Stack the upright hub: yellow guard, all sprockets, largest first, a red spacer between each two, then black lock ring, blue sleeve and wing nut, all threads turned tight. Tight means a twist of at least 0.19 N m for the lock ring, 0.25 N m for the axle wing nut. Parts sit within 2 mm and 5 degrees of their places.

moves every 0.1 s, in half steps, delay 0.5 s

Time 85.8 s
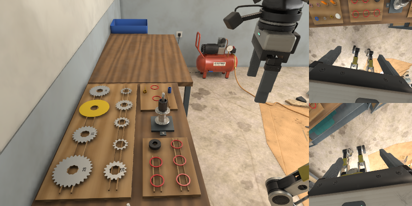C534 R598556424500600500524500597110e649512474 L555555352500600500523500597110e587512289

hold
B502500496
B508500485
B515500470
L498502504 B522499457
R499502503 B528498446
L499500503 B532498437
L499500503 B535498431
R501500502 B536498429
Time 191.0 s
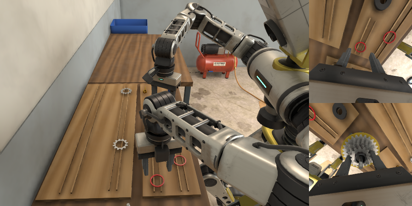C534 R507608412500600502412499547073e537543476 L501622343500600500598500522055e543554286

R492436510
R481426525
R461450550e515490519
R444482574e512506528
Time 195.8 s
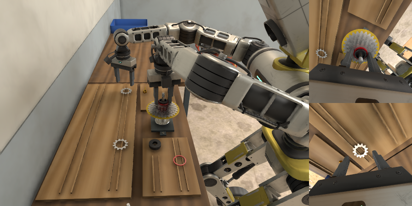C534 R463618469501600500411501546069e534560481 L507607412501600500598499521041e526545343

R501546502499500503500 L500498500
R501528502 L500482500
R499510503500500500476 L500462500
R500502500 L502440489
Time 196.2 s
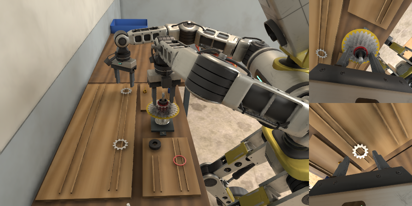C534 R464623469501600500411501546069e534563482 L507607412501600499598499521055e526545344

L507432474e515464476
L514452445e513470443
R500500500 L520482419e510482414
L521502406e512492403
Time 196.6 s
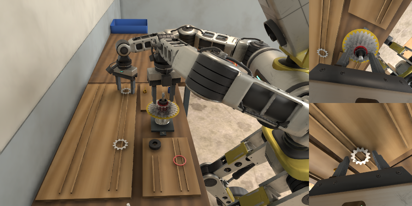C534 R464630470500600500411500546054e534566483 L507603412501600499598500521055e527543344

R500496500 L523512405500500500500e516500405
R500480500 L524526410e518510408
R502458496 L520540415500500500500e518518416
R513436484e509460506 L518554423e516526424
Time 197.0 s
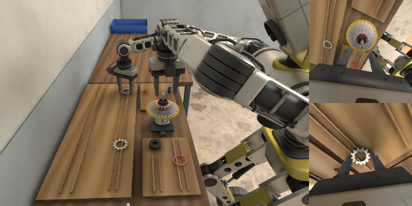C534 R464630470500600500411500546054e534566483 L510593401500600499598500521055e529537332

R524424467e515452512 L518564430e516530434
R537432451e519454514 L517568436
R547446437 L514566442
R554454430 L512552456
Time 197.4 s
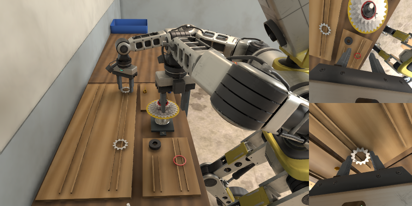C534 R464625469500600500411500546054e535564483 L514598381500600500598500521055e533539311

R553454428 L509536470
R553454428 L504518485
R553456428
R553456428e507468488 L500500500
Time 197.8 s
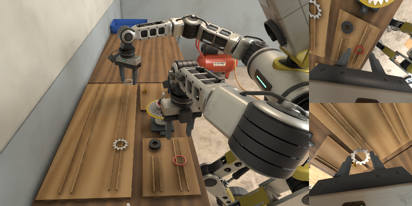C534 R472611459499600500411499546054e539554486 L518613366500600500598500521055e537546298

R555458427e505464482
R555468424e503470479
R559478422e498476475
R557492423e495480474
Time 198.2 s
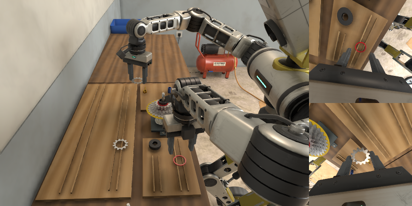C534 R484601443499600500411499546054e541547487 L519618362500600500598500521055e538549294

R555502427e493484471
R545506441e492490474
R532504457e494492480
R516502477
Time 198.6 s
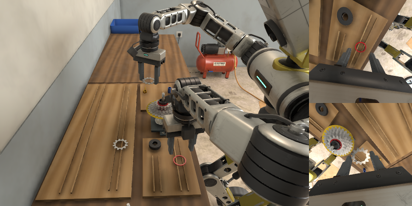C534 R496593426499600501411499546054e542540482 L519618362500600499598500521055e538549294

hold
hold
hold
R498522501504500502500
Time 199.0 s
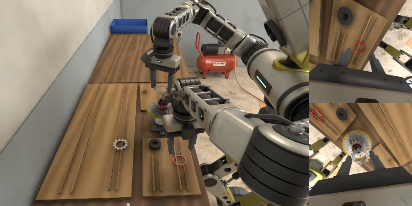C534 R506594413500600500411499546054e540537477 L519618362500600499598500521055e538549294

R498542501509500506500
R502546499508500509500
R503540498506500513500
R502528499505500511500
R500514500504500507500
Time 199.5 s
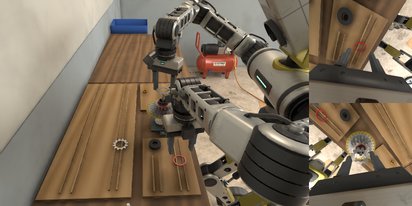C534 R507595412499600500411499546054e540538476 L519618362500600499598500521055e538549294

R497504502502500503500
R493500504
R495502503496500493500
R498504501494500487500
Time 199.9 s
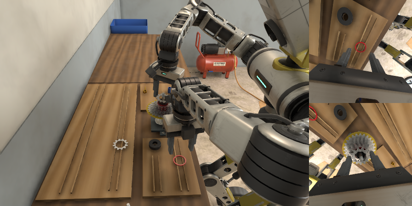C534 R507604412492599506412490546054e538539474 L519618362500600499598500521055e538549294

R498506501493500486500
R500506500493502486500e498510504
R500508500494502492500
R500508500
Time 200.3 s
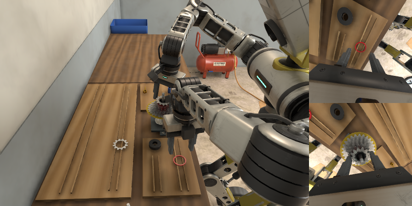C534 R506605412492599506412490546054e538540475 L519618362500600499598500521055e538549294

hold
hold
R500502500500500500515 L500524500
L500548500501500502500
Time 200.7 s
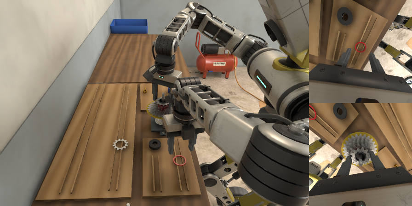C534 R507607412502600502412501547054e537542476 L519618362500600499598500521055e538549294

L502556499
R502496499 L502548499e492514503
R502478499 L500528500
R501458502 L498510501500500500476
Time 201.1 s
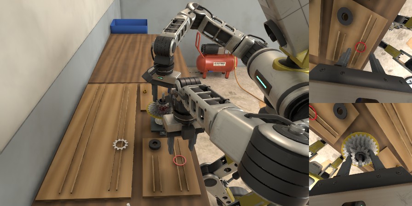C534 R507607412501600501412501547063e537543476 L519620362500600499598500521055e538550294

R503440515
R505432533
R510452561e534486547
R516482588e545500571
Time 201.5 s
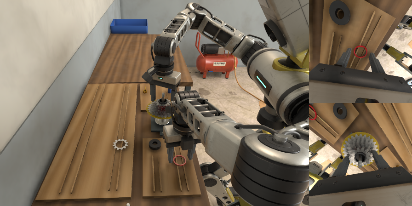C534 R507606412501600501412501547069e538542476 L519630362499600500598501521055e536554295

R519502600e551514579
R519510600500498500463e554522577 L501496502
R519518596 L501476502
R517530594500500500500 L501452504
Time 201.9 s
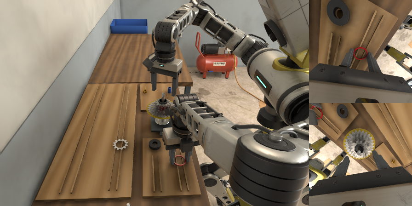C534 R508593420501600501412501547069e543538482 L519630362500600500598500521041e536554295

R517544590 L495430518
R516552585 L488416537
R515556579e551540543 L486418558
R513556573e552534538 L483426572
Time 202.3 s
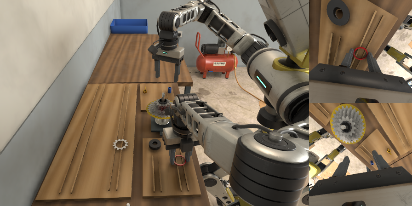C534 R512594439501600500411500546048e555543499 L519629362500600500598500521041e536553295

R510544558 L480432578
R508530540 L480434581e485464578
R504516521 L477444585e486470584
L478454592e487482588
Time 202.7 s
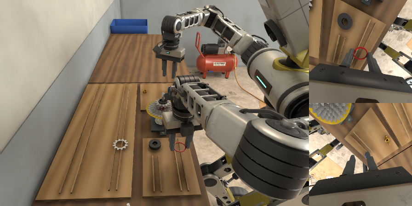C534 R515604459501600500411501546032e567553511 L518613368499600500598501521041e535545301

L475478596e487494595
L475496596e490504596
L480506578e493510579
R500500500498500501500 L486506558e497510557
